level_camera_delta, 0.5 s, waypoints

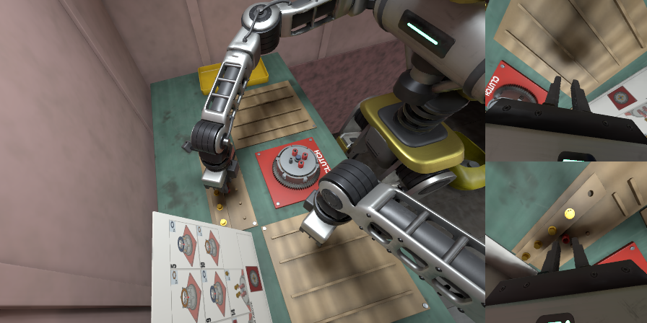R -99 556 287, 0 100 0, 26 0 97, 24. L 122 507 145, 0 100 1, -70 0 -71, 21. Base. Camera 599, -8 84 54, 100 9 0

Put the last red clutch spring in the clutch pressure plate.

R499518500 L500500500500500500500 B500500500
